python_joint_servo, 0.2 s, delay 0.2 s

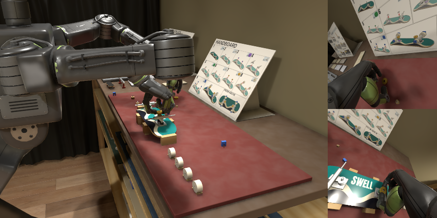R joints 96 24 -101 126 56 -97 118, 402 -53 77, -1 2 -100, 97 -26 -1, 6, tips 17 32 106, 18 61 107, 6 45 63, -10 43 56, -22 42 51. L joints 101 36 -119 91 60 -72 105, 584 251 34, 0 -1 -100, -76 -65 0, 16, tips 17 -25 106, 17 -69 108, 6 -43 74, -10 -40 66, -21 -39 60. Torso joints 401. Base. Camera 136 -851 425, 31 88 -36, 94 -34 -1
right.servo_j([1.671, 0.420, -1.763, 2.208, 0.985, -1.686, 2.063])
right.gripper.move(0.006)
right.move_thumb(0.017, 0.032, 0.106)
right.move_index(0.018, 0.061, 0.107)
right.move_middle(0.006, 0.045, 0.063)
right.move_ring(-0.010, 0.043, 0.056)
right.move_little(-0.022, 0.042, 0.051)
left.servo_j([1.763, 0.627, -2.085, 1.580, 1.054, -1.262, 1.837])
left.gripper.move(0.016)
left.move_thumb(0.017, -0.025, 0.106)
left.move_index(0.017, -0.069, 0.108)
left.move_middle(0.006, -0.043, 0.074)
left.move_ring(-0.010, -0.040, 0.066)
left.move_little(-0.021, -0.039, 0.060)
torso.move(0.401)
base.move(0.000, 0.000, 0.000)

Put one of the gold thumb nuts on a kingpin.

right.servo_j([1.825, 0.119, -1.912, 1.845, 1.550, -1.828, 2.830])
right.gripper.move(0.000)
right.move_thumb(0.018, 0.037, 0.103)
right.move_index(0.019, 0.054, 0.105)
right.move_ring(-0.011, 0.043, 0.056)
right.move_little(-0.021, 0.042, 0.051)
left.servo_j([1.762, 0.626, -2.086, 1.579, 1.053, -1.261, 1.838])
left.move_index(0.016, -0.069, 0.108)
